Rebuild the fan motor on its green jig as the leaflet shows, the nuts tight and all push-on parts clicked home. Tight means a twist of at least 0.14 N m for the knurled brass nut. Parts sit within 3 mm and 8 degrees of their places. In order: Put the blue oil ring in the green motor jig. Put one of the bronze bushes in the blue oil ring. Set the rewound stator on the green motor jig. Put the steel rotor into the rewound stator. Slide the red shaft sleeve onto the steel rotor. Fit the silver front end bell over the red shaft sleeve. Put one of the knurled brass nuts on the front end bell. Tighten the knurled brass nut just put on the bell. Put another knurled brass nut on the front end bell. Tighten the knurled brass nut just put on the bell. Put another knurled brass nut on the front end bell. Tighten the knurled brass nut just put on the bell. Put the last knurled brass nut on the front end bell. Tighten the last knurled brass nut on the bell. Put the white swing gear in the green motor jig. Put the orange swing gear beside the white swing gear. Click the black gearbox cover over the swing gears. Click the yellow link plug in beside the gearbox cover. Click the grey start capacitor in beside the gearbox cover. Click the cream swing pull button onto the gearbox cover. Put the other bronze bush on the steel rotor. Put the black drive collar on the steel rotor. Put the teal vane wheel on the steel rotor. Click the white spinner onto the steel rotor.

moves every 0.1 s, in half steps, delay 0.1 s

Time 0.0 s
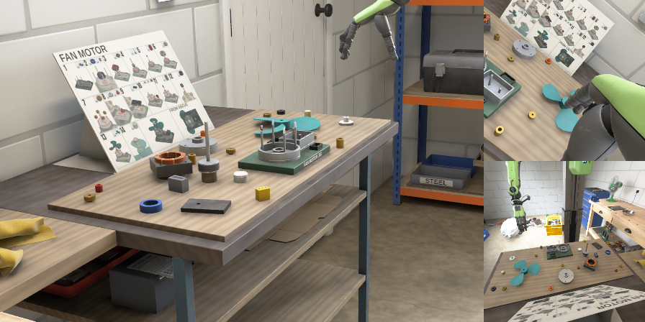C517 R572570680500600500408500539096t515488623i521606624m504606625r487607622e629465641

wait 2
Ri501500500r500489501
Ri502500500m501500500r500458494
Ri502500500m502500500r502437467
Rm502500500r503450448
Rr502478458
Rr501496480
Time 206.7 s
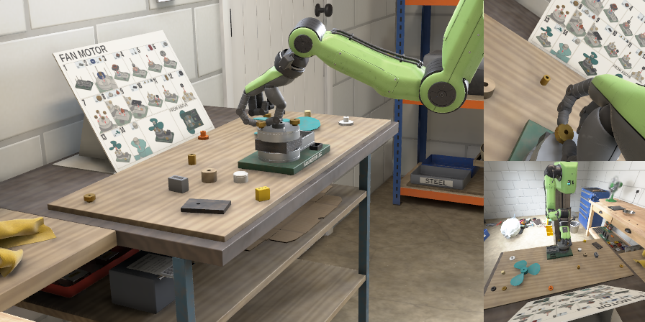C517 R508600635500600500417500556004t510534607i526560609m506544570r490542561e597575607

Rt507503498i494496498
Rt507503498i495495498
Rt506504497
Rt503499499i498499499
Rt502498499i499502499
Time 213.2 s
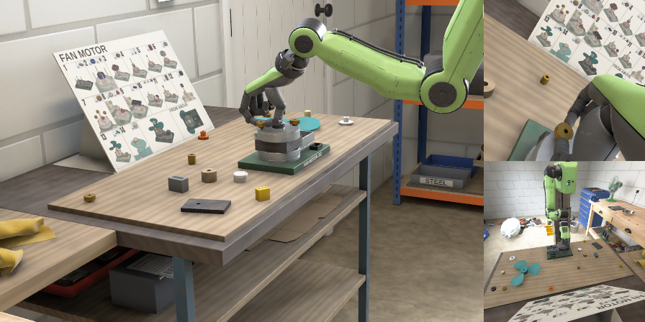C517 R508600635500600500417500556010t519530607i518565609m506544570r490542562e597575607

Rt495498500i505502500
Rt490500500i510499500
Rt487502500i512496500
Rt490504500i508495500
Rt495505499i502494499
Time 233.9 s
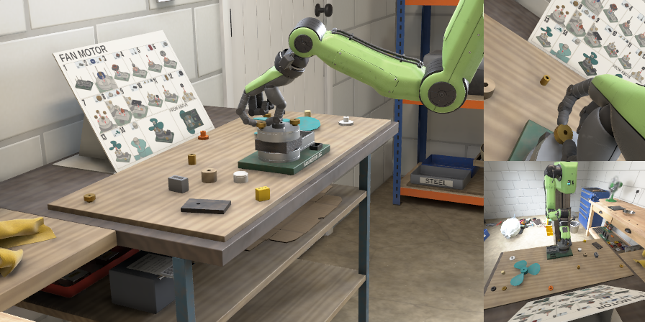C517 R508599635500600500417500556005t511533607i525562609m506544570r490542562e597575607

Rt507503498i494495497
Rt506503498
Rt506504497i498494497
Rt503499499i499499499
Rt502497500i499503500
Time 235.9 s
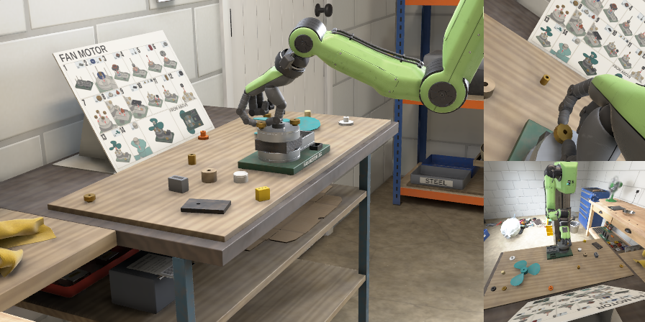C517 R508600635500600500417500556005t511533607i525562609m506544570r490542562e597575607

Rt507503498i495494497
Rt506503498i496494497
Rt503499499i498499499
Rt502498500i499501500
Rt501497500i499504500
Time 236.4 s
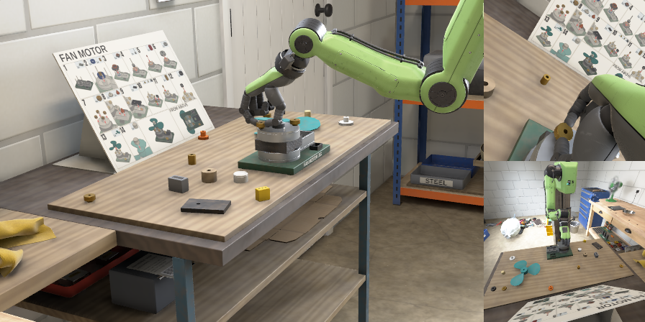C517 R508600635500600500417500556008t519530607i518564609m506544570r490542562e597575607

Rt499497500i501503500
Rt494499500i506501500
R500500500t489501500i511498500
Rt487503500i511496500
Rt491504500i506495500
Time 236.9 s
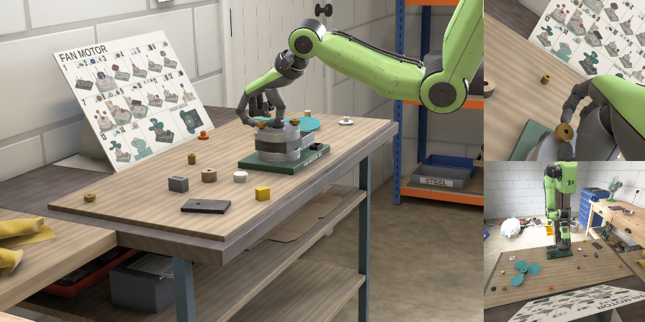C517 R508600635500600500417500556010t510529607i528564609m506544570r490542562e597575607

Rt496505500i501494499
Rt501506499i497493498
Rt503507499i496493498
Rt504504499
Ri496495498
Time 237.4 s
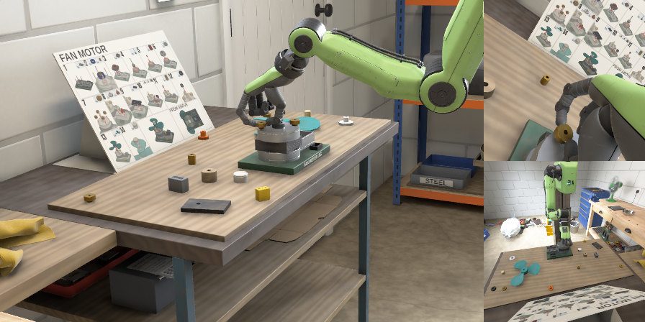C517 R508600635500600500417500556002t508535607i529560609m506544570r490542562e597575607

Rt505503498i496496497
Rt506503498i495496497
Rt507503498i494496497
Rt507502498i494496497
Rt507503498i494495497
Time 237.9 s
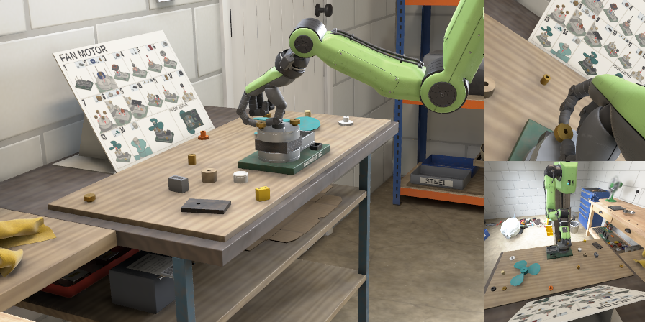C517 R508600635500600500417500556005t513533607i524563609m506544570r490542562e597575607

Rt506503498
Rt505504498i498493498
Rt502498500i498500500
Rt502497500i499503500
Rt501497500
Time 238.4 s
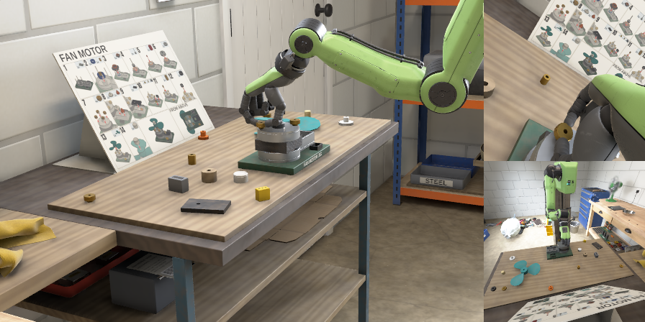C517 R508600635500600500417500556009t519530607i517564609m506544570r490542562e597575607

Rt497498500i504502500
Rt491500500i509500500
Rt487502500i512497500
Rt489503500i509496500
Rt494504499i503495499
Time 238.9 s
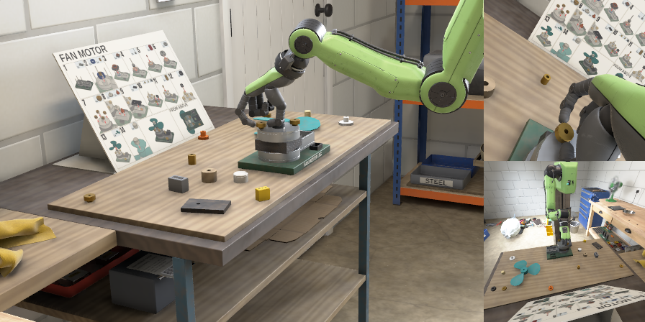C517 R508600635500600500417500556009t509530607i530564609m506544570r490542562e597575607

Rt499506499i498493498
Rt502507499i496492498
Rt504505500
Ri496495498
Rt505503499
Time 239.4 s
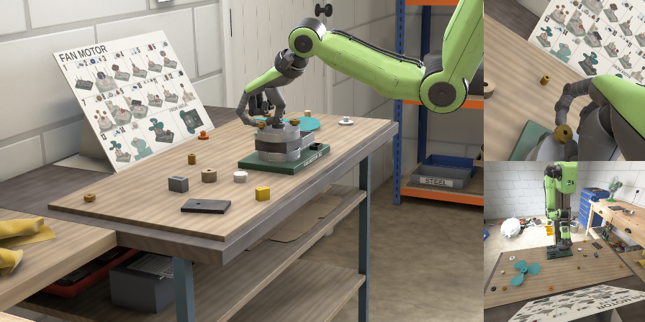C517 R508600635500600500417500556002t508535606i529559609m506544570r490542562e597575607

Rt506502498i495496497
Rt506502498i494496497
Rt507503498i493496497
Rt507503498i494495497
Rt507503498i496494497
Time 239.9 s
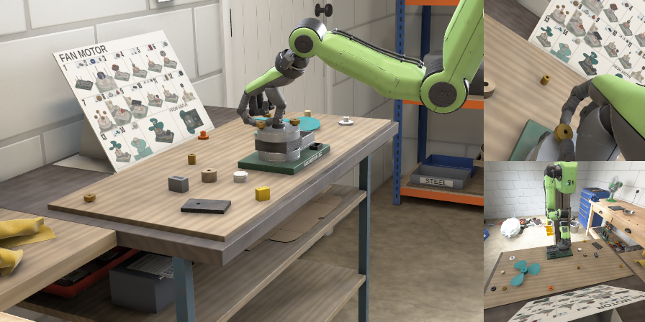C517 R508600635500600500417500556006t514533607i522563609m506544570r490542562e597575607

Ri498494498
Rt503498499i498499499
Rt502498500i498502500
Rt502497500i499504500
Rt499498500i502503500
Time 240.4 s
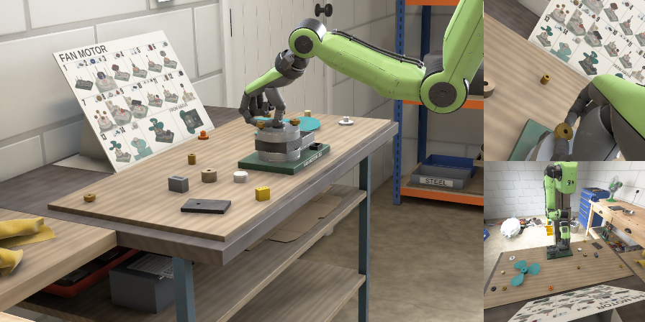C517 R508600635500600500417500556010t520529607i517565609m506544570r490542562e597575607

Rt493499500i507501500
Rt488501500i511497500
Rt487503500i510496500
Rt492504500i506495500
Rt497505500i500494499
